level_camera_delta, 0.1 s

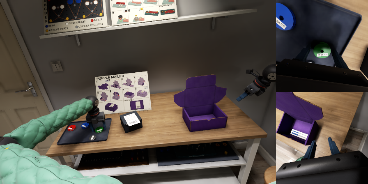R 551 504 786, -34 85 41, 82 6 57, 40. L -338 657 808, 0 100 0, 100 0 6, 72. Base. Camera 675, -5 45 89, 99 11 0

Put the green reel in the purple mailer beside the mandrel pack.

R500500500500500500500 L500500500500500500473 B500500500
